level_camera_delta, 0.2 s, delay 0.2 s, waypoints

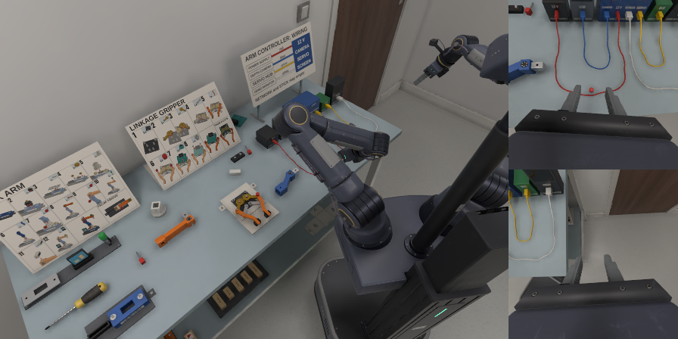R 693 817 1181, -33 88 33, 72 1 69, 41. L 291 909 833, -34 77 54, 84 0 54, 46. Base. Camera 1007, -5 76 65, 100 6 0

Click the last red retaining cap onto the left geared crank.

R501500500500501500500 L486502500500535500500 B500500500
